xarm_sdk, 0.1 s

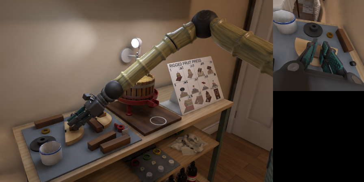R 907 104 805, 43 68 -60, 85 -53 0, 18. Camera 227 542 1274, 56 -74 -37, -79 -62 3
arm.set_servo_cartesian([906.8, 104.5, 805.3, 179.8, -53.5, 58.0])
arm.set_gripper_position(133)

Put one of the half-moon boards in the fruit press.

arm.set_servo_cartesian([904.7, 101.4, 840.0, 179.8, -53.5, 57.5])
arm.set_gripper_position(65)
